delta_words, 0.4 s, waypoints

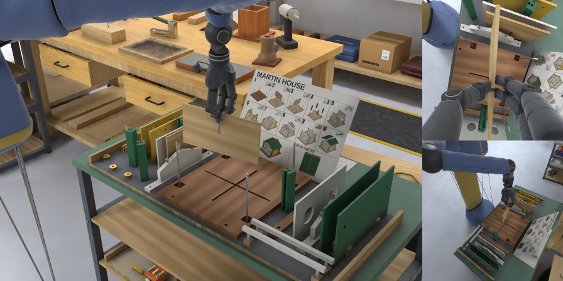R 7 699 1418, 0 100 6, 52 -5 86, 0, tips 0 -11 176, 15 10 178, -15 10 178. Base. Camera 968, -1 49 87, 100 3 0

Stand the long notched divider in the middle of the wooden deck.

R right 39 down 71 near 30 cw 10t500530483i500478488m500477488 B500500500
